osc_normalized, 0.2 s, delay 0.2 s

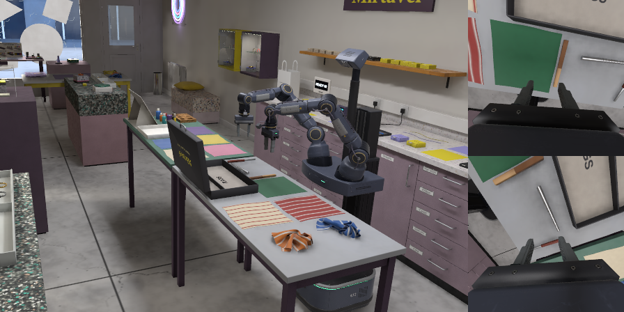R 501 -352 1067, -1 0 -100, 95 -31 -1, 50. L 469 -88 1047, 0 0 -100, 8 -100 0, 50. Base. Camera 1746 2031 1774, -43 -85 -30, -90 43 4

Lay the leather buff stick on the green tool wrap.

[0.052, -0.002, -0.109, 0.004, 0.006, 0.177, 0.09, 0.020, -0.112, -0.210, 0.006, -0.007, -0.035, 0.09, 0.000, 0.000, 0.000]
